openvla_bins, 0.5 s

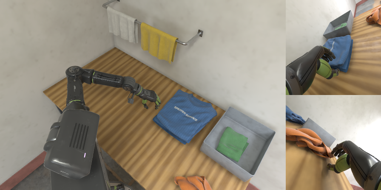R 312 579 939, 52 13 85, 55 -80 -22, 36, tips 15 21 125, 21 72 125, 4 72 125, -12 73 121, -28 75 109. L 53 74 1179, 15 65 74, -99 4 16, 39, tips 15 -20 124, 21 -74 125, 4 -74 125, -12 -74 122, -28 -76 109. Base. Camera 1924, 0 -65 -76

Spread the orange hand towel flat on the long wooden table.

136 124 132 128 128 128 97 128 128 128 128 128 128 128 128 128 128 128 128 128 128 128 128 128 128 128 128 128 105 128 128 128 128 128 128 128 128 128 128 128 128 128 128 128 128 128 128
